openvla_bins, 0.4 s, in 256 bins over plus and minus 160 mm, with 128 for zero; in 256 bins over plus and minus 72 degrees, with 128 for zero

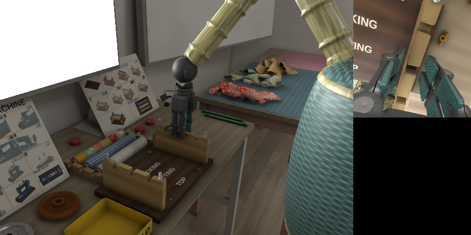R 18 48 1187, -4 90 43, 49 -36 80, 36. Base. Camera 1394, 4 -91 -41

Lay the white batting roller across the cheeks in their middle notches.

129 116 122 128 128 128 82 128 128 128
